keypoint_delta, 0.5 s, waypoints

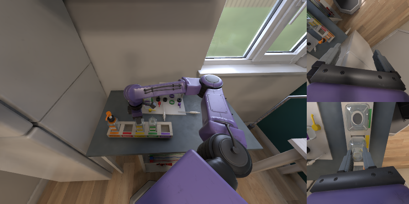R -87 511 347, 0 100 1, 15 1 -99, 30. L -399 119 26, 0 100 0, -79 0 -61, 94. Base. Head -38 46. Camera 652, 0 72 69, 100 0 0

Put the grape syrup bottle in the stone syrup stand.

R501457508503501508500501491 L500500500 B500500500
